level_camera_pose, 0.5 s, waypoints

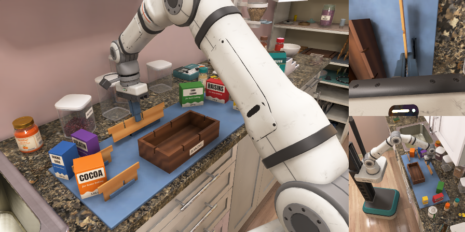R -138 422 762, 8 99 -8, -74 12 66, 3. Camera 503, -1 48 88, 100 2 0
R466606441508599492426512566003

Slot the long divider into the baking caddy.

R499591422487598516427479565000
